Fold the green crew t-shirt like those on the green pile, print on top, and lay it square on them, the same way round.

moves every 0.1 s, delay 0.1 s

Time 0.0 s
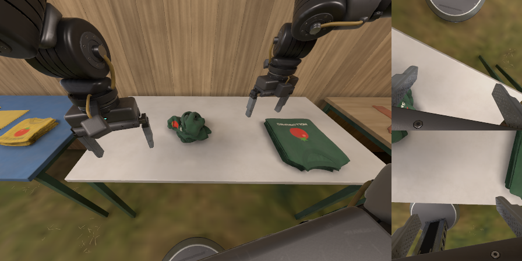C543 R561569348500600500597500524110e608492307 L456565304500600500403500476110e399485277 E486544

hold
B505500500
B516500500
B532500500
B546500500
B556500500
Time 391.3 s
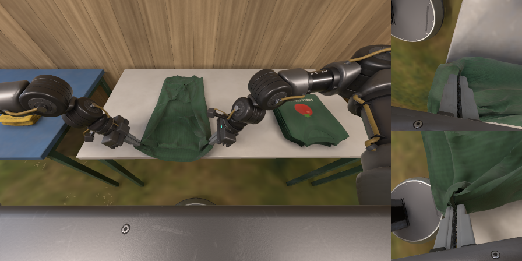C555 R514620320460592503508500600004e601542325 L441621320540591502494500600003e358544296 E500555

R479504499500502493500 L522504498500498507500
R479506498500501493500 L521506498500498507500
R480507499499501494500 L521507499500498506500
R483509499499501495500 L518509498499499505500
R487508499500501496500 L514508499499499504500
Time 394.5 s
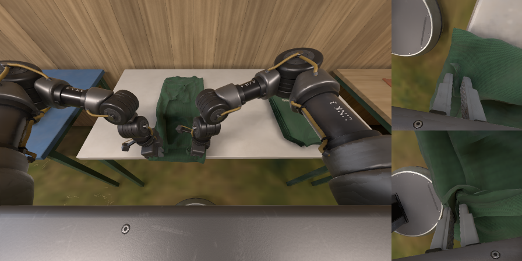C555 R497639317479598503511500599014e566549333 L460639317521598502491500600014e389551323 E500555

L500499500
R500500500500500500514 L500499500500500500515
hold
hold
hold
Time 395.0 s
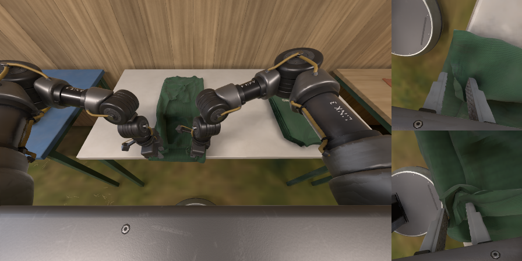C555 R497639318479598503511500599028e566549333 L460639317521598502491500600029e389551323 E500555

hold
R500499500
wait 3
R501493501500499500503 L499493500500501500503
R503486501500498500507 L498485501500502500506
R507477503500497500500 L494476503500503500500
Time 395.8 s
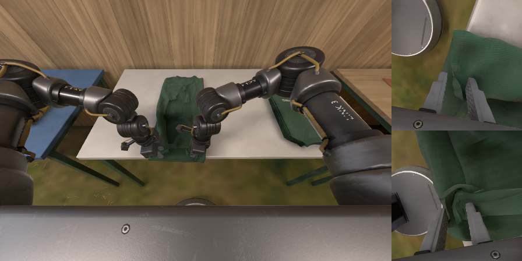C555 R497636318479598503510500599034e567547333 L460637317521598502492500600029e389549322 E500555

R512473504500496500500 L489472505500504499500
R517472507500496501500 L483472507500504499500
R521476507500496501500 L479475509500504498500
R524480509500497502500e534483494 L475479510500503498500
R526484509500497502500 L473483511500503498500
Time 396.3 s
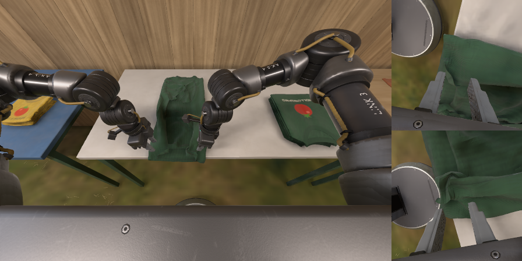C555 R506623321477597501504499600035e579537331 L451624321523597500498500600035e377540315 E500555

R523489507499497501500 L477488509500503499500
R518493505 L483493507
R510497503500499500500 L490497504e493494493
hold
hold
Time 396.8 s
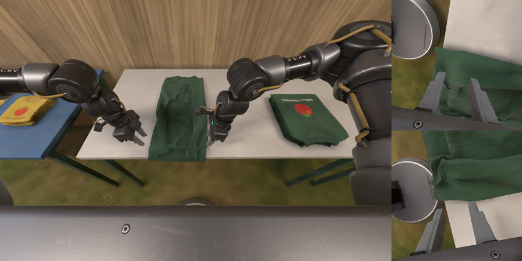C555 R513620323476597500501500600035e588535328 L443620324524597500501500600035e370537308 E500555

R500500500
hold
R501500500500500500503 L505501500
R502501499 L512504501500500501500
R504501499500500500504 L523508502500500502500
R506502499 L533511502500500503500
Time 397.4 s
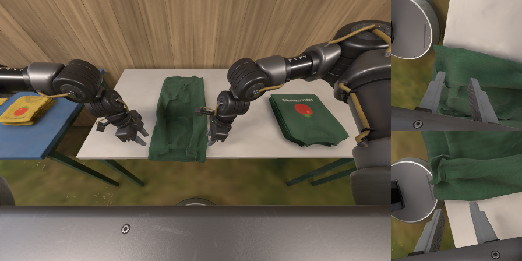C555 R514620323476597500501500600039e589535329 L448621325523597500501500600035e375537313 E500555

R507501498 L539513503500500504500
R507502497 L541513503500500504500
R506501497500500500504 L540514503500500504500
R506502498 L540514502500500503500
R506501498 L536512502500500503500e544504519
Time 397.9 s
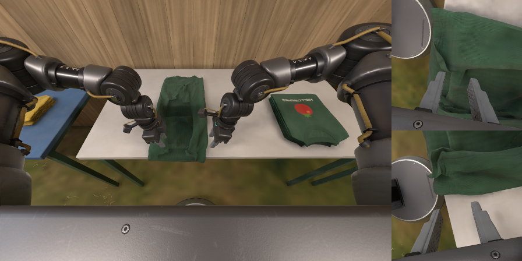C555 R517621322476597501501500600043e592536328 L468628326516599499501501600035e399541327 E500555

R505501498 L529509502e536501513
L519505501501500502500e525501508
L508503500e512501503
Le502500501
hold
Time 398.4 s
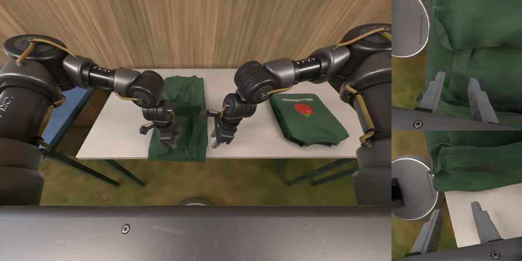C555 R518620322476597500501500600043e593535327 L476631326513599500501500600035e410541331 E500555

R500500500
hold
L501503500
L501508499
L502514498500500501500
